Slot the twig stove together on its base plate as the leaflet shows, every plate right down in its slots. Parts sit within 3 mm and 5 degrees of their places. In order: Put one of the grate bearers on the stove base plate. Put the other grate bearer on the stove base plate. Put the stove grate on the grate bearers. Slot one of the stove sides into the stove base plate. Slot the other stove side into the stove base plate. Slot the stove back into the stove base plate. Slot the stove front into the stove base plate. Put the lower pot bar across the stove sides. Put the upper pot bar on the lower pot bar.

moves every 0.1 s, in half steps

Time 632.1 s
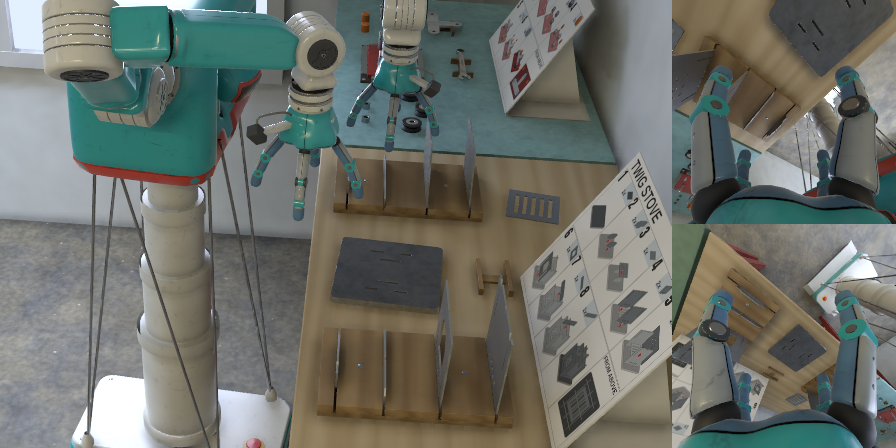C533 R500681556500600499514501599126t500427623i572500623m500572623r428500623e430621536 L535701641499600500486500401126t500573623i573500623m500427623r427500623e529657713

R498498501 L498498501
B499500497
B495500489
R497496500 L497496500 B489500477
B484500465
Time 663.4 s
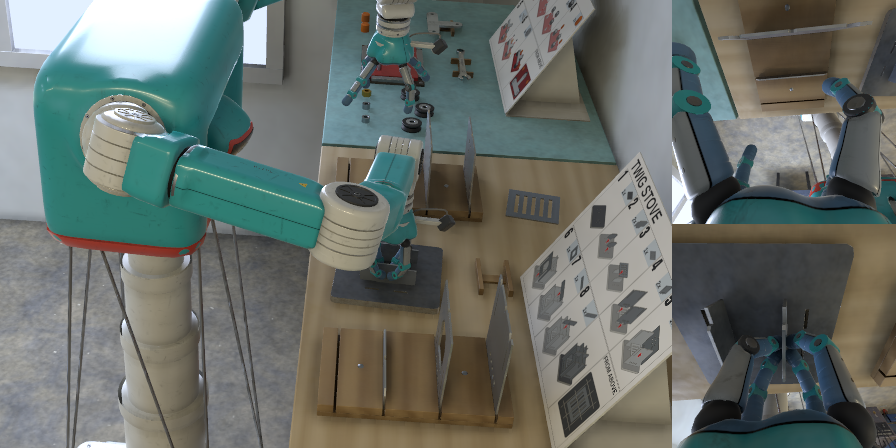C533 R536745594500600497421498439008t500490622i511500622m500511622r490500623e514679528 L534704676499600500561501421102t500558623i596500608m500442623r404500609e506662741

Rt500486500i513500501m500513501r486500500 Lt500495500m500512500
R500494500t500481500i519500501m500519501r481500500 Lt500495499m500512499
R499490498i514500501m500514501r484500500 Lt500493500m500512496
R499474498t500492500 L500498500t500492500m500512492
R497454500r496500500 Lt500492500m500514489
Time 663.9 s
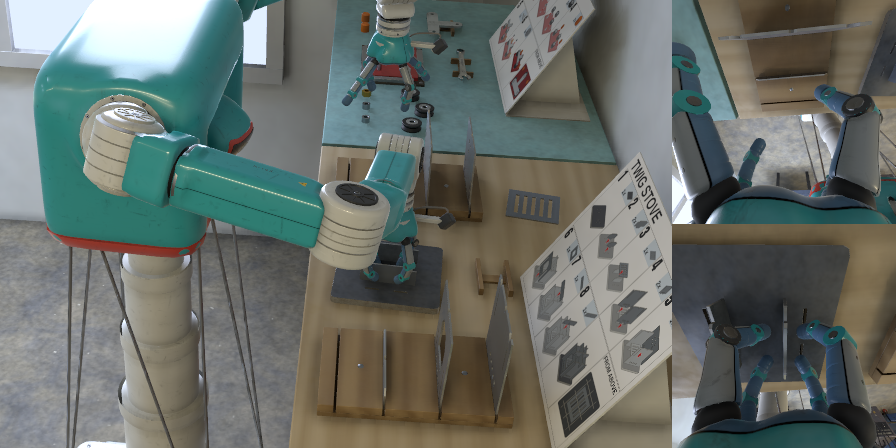C533 R536743594500600497421498439043t500471622i528500623m500528623r472500623e514678527 L534704676499600500561501421074t500549623i596500608m500461620r404500609e506662741

R497442495t500500501 Lt500492498m500512492
R495440486r501500500 Lt500492495m500511495
R492444461r501500500 Lt500490492m500510498
R488452438 Lt500488490m500506499
R484454423502500499500 Lt500488493m500505500
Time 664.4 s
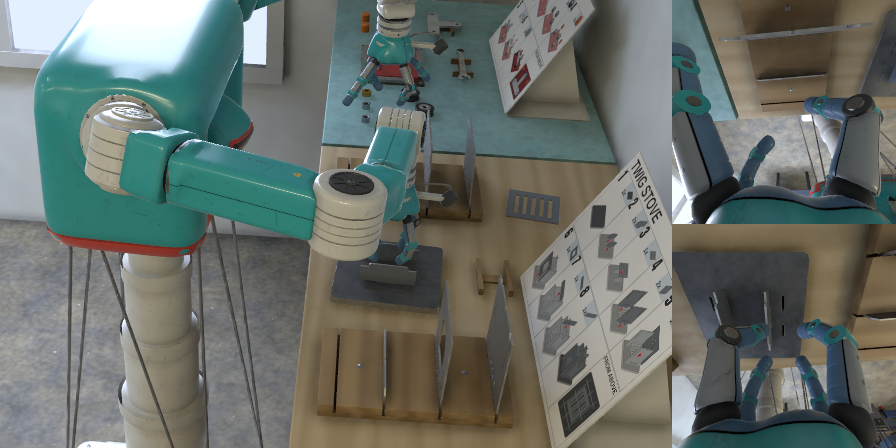C533 R534728586501600497421499439044t500471623i529500623m500529623r471500623e512669519 L534704676499600500561501421043t500534615i596500608m500477611r404500609e506662741

R481450415503500500500 Lt500491496
R481450415 L498496501t500494498
R481450415 Lt500495499
R481450415501500502500e445464426 Lt500495500
R481450415e439462428 L500498500499500498500t500497500m500502499
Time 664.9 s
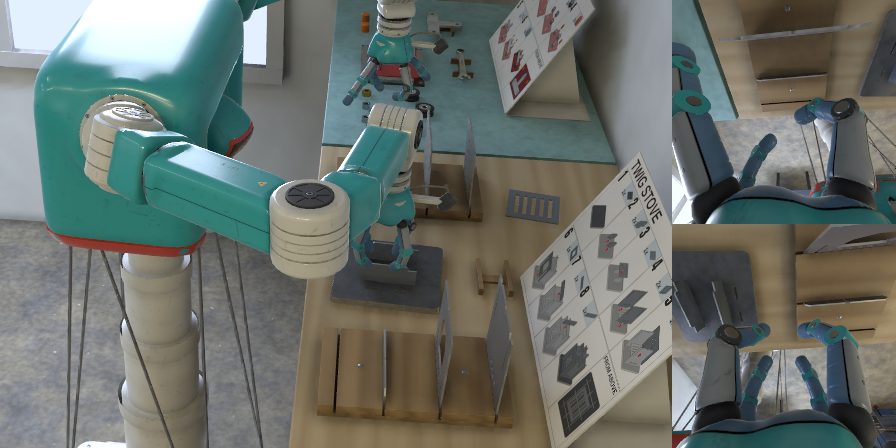C533 R530715563500600499421500439044t500471623i529500623m500529623r472500623e499660497 L534704676499600500561501421029t500523611i596500608m500479611r404500609e506662741

R481452415502500499500 Lt500496498i499500502m500505497r502500501e498504501
R483454417 Lt500499500i501500500m500500499r500500499
R486458432 Lm500499501r499500499
R490466448
R493482473
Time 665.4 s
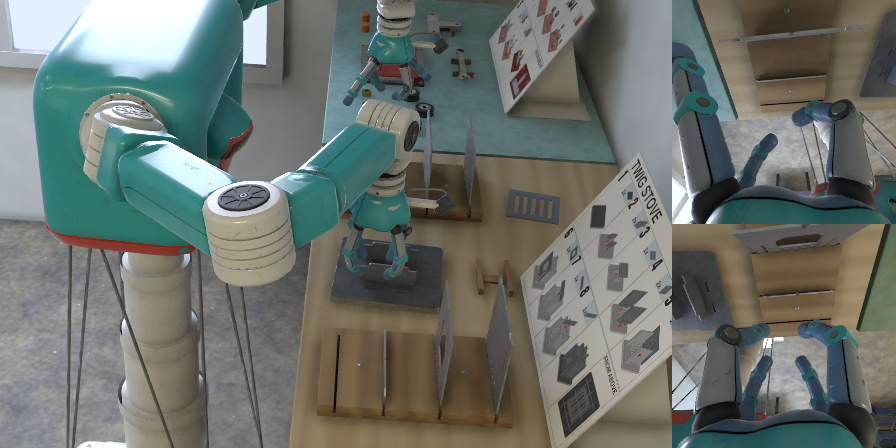C533 R526704543501600500421501439044t500471623i529500623m500529623r472500623e484653484 L535704676500600500561500421026t500520611i596500608m500480611r403500608e506662741

hold
R500498500501500502500
hold
hold
B500500499
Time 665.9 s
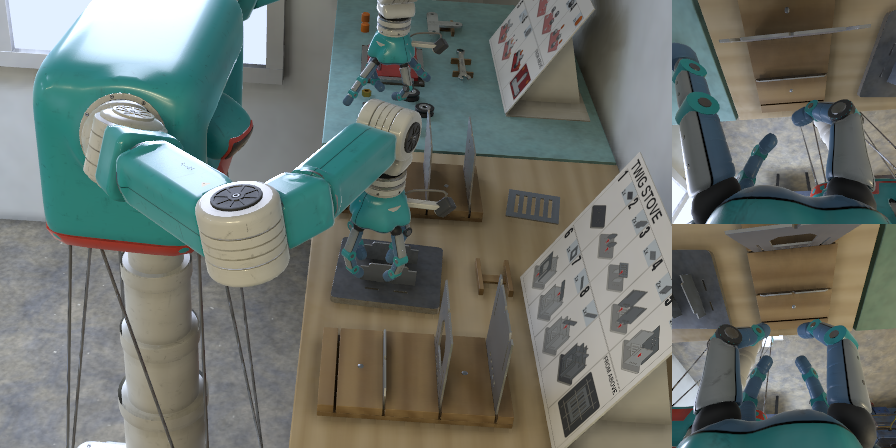C533 R526704542500600501421500439044t500471623i529500623m500529623r472500623e483653483 L535704676500600500561500421026t500520611i596500609m500480611r403500608e506662741

B505500490
B515500474
R500498497 B523499457
R504500495500500500500 L507500495 B525499448
B523498454
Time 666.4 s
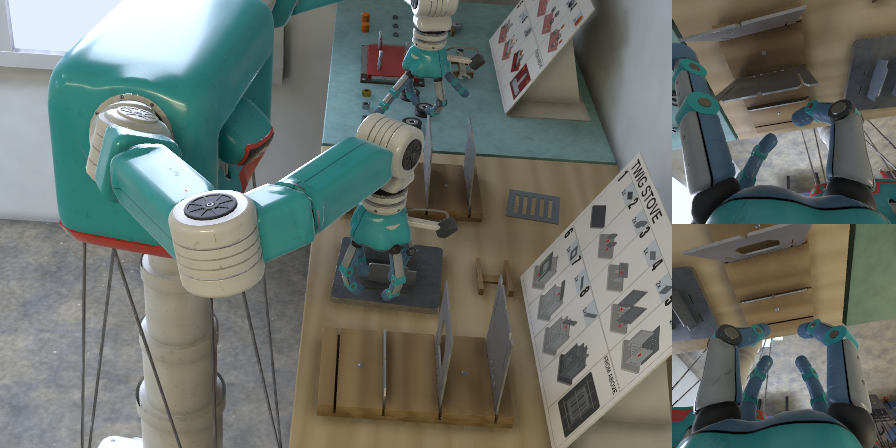C533 R525704529500600500413500450044t500471623i529500623m500529623r472500623e476653478 L552704661500600500550500413026t500520611i596500609m500480611r403500608e528662732

B516496475
hold
R496496505 L493496505
hold
hold
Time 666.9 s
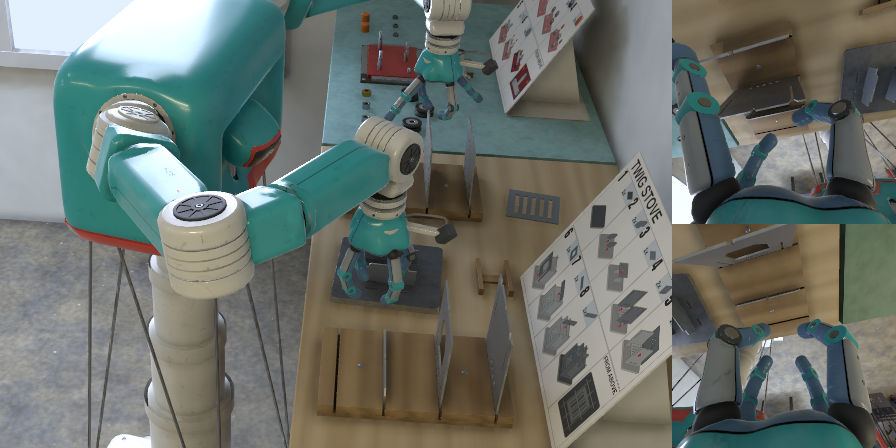C533 R525703528501600500412501452044t500471623i529500623m500529623r472500623e474653476 L555704659500600500548500412026t500520611i596500609m500480611r403500608e537662728

hold
hold
hold
hold
hold
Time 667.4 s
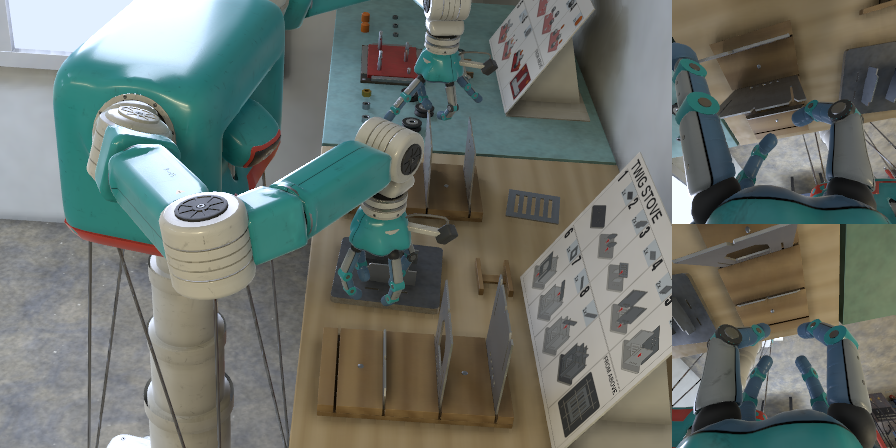C533 R525704528500600500412500452044t500471623i529500623m500529623r472500623e474653476 L555704659500600500548500412026t500520611i596500609m500480611r403500608e536662728

hold
L522504504500490500500 B500500500
L546512506500478500500
L572522508500466500500
L593528510500458500500
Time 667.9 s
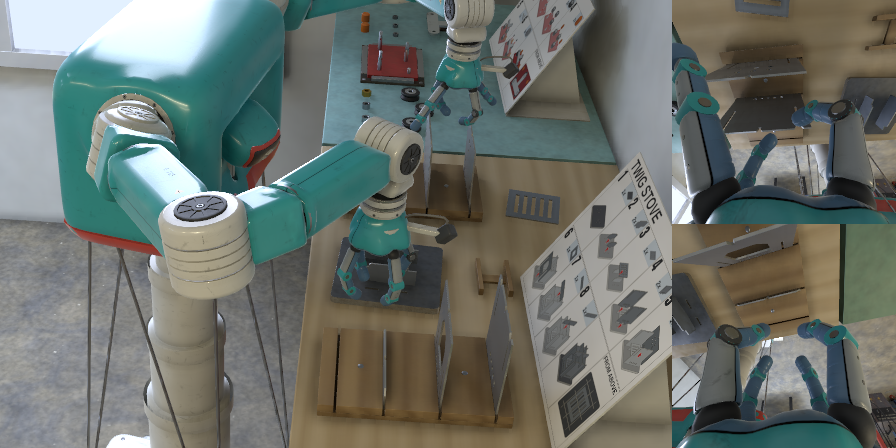C533 R525704528500600500412500452044t500471623i529500623m500529623r472500623e474653476 L567708660499600500564500423026t500520611i596500609m500480611r403500608e538664726

L599530511500454500500
L599528511500454497500
L599528511500454497500
L600532513502454499500
L594542512502456499500
